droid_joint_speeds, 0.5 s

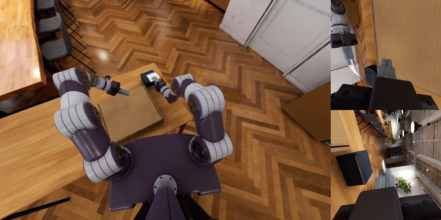R joints -11 49 59 58 -17 -73 -86, 617 -13 166, 89 46 -5, 4 3 100, 4. L joints 19 49 29 62 -133 -66 -49, 516 189 159, -1 -70 -71, 0 71 -70, 0. Torso joints 783. Base. Camera 6 -8 839, 45 -7 -89, -14 -99 0

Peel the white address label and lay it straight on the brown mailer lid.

[0.00, -0.01, 0.01, 0.01, 0.00, -0.01, 0.00, 1.00, 0.00, 0.00, 0.00, 0.00, 0.00, 0.00, 0.00, 0.95, 0.000, 0.000, 0.000, 0.000]
